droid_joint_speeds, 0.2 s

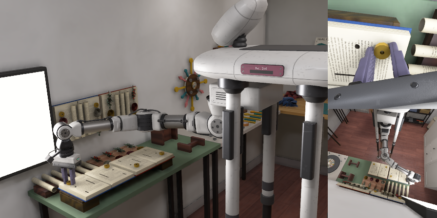R joints -7 85 -83 64 82 -94 141, 742 409 84, 0 0 -100, 94 34 0, 25. Torso joints 549. Base. Camera -456 1153 723, 64 -73 -25, -76 -65 -5

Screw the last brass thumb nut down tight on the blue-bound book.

[0.00, 0.03, -0.02, -0.01, 0.04, 0.00, 1.47, 0.69, -0.012, 0.000, 0.000, 0.00]
